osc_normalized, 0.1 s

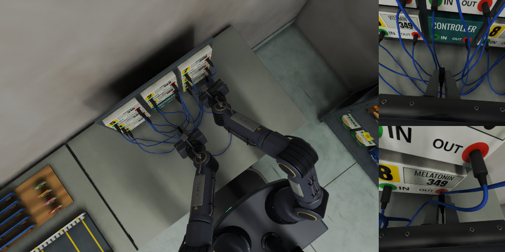R 671 -189 74, 71 -29 -65, 0 -92 40, 11. L 566 28 113, 71 -1 -71, -1 -100 0, 10. Base. Camera 435 59 1260, 11 -6 -99, -60 -80 -2

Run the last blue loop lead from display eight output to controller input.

[0.031, 0.001, 0.002, 0.000, 0.000, 0.000, 1.00, 0.000, 0.000, 0.000, 0.000, 0.000, 0.000, 1.00, 0.000, 0.000, 0.000]
